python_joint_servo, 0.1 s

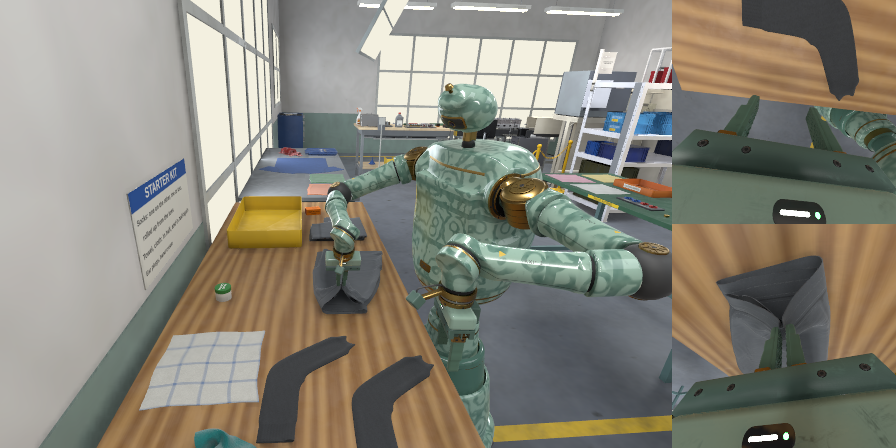R joints 70 25 -90 103 110 -125 48, 386 -128 892, -6 -26 -96, 97 -26 1, 8. L joints 66 84 -65 121 120 -107 51, 355 400 1020, -1 0 -100, -34 -94 1, 66. Torso joints 378. Base. Camera 775 879 1518, -32 -88 -36, -94 33 2
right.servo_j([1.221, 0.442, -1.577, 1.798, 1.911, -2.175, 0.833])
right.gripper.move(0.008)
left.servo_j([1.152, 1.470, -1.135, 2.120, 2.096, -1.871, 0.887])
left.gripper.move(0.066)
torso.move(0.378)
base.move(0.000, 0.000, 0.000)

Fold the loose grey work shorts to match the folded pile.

right.servo_j([1.219, 0.466, -1.561, 1.823, 1.908, -2.162, 0.819])
right.gripper.move(0.004)
left.servo_j([1.151, 1.469, -1.136, 2.118, 2.095, -1.871, 0.885])
